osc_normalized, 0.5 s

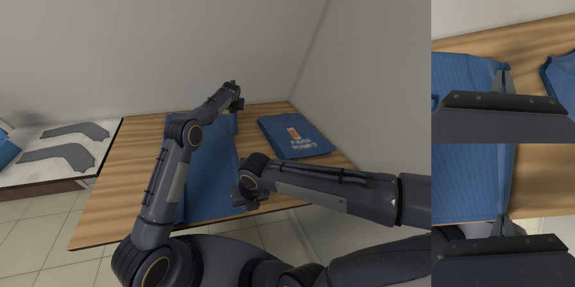R 262 -56 37, 1 -3 -100, 35 -93 3, 5. L 774 28 89, 60 -11 -79, -6 -99 9, 5. Base. Head 10 46. Camera 52 13 555, 68 12 -72, 17 -99 0

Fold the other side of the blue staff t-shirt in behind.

[-0.036, 0.089, 0.077, -0.034, -0.020, -0.002, 1.00, -0.097, 0.269, 0.221, -0.096, 0.024, 0.149, 0.89, 0.000, 0.000, 0.000, 0.000, 0.000]
